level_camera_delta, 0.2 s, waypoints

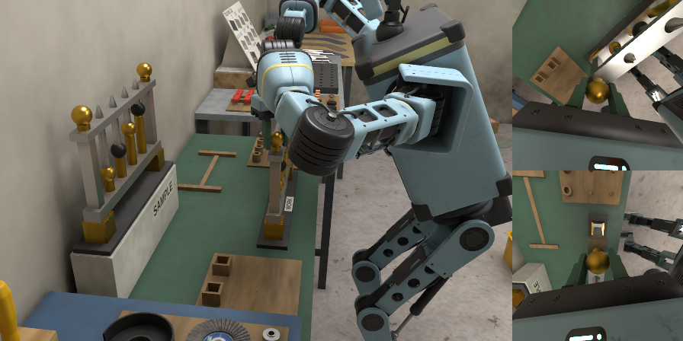R 98 449 1417, 0 100 0, 99 0 13, 37. L 49 450 1080, 0 100 1, 88 -1 47, 36. Base. Camera 718, 0 44 90, 100 0 0

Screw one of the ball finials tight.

R500500499500500500463 L500501499500499500464
